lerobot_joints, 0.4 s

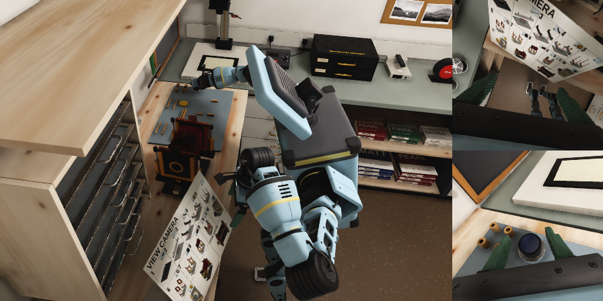R joints 102 71 -120 50 42 -38 93, 465 -872 80, 29 -80 -53, -94 -35 0, 62. L joints 143 69 -83 132 115 -104 67, 317 289 353, 26 0 -97, 0 -100 0, 110. Torso joints 480. Base. Camera 388 923 1175, -5 -73 -68, -100 4 3
{"right_j1.pos": 101.8, "right_j2.pos": 71.0, "right_j3.pos": -119.9, "right_j4.pos": 49.8, "right_j5.pos": 41.7, "right_j6.pos": -38.4, "right_j7.pos": 92.8, "right_grip.pos": 57, "left_j1.pos": 142.9, "left_j2.pos": 68.5, "left_j3.pos": -83.0, "left_j4.pos": 132.2, "left_j5.pos": 114.7, "left_j6.pos": -104.1, "left_j7.pos": 67.3, "left_grip.pos": 100, "t1.pos": 480.1, "forward.pos": 0.0, "left.pos": 0.0, "turn_left.pos": 0.0}

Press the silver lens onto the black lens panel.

{"right_j1.pos": 96.9, "right_j2.pos": 68.3, "right_j3.pos": -119.6, "right_j4.pos": 45.6, "right_j5.pos": 42.0, "right_j6.pos": -35.4, "right_j7.pos": 95.9, "right_grip.pos": 57, "left_j1.pos": 142.9, "left_j2.pos": 68.5, "left_j3.pos": -83.0, "left_j4.pos": 132.3, "left_j5.pos": 114.7, "left_j6.pos": -104.1, "left_j7.pos": 67.3, "left_grip.pos": 100, "t1.pos": 480.0, "forward.pos": 0.1, "left.pos": 0.0, "turn_left.pos": 0.0}
